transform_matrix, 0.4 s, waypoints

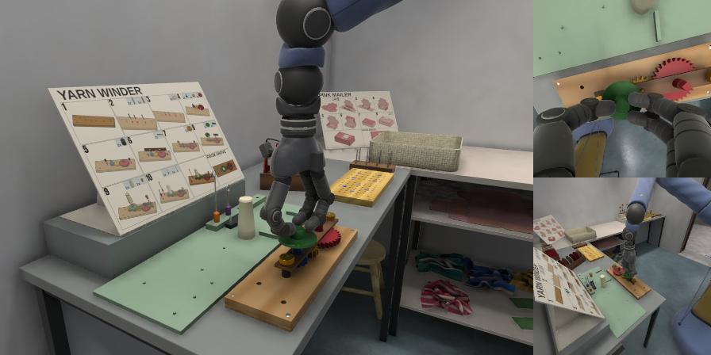R 502 -580 91, -2 0 -100, -39 -92 0, 16, tips 0 -21 158, 15 18 160, -15 18 160. Base. Camera 320 -13 373, 38 -88 -29, -92 -39 0
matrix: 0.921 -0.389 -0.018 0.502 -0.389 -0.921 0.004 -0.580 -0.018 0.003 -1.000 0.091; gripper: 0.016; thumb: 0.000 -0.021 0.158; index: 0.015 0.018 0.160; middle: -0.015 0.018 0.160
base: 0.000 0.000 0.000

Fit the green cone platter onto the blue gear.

matrix: 0.922 -0.388 -0.021 0.501 -0.388 -0.922 0.006 -0.580 -0.021 0.003 -1.000 0.079; gripper: 0.001; thumb: 0.000 -0.006 0.150; index: 0.015 0.005 0.153; middle: -0.015 0.005 0.154
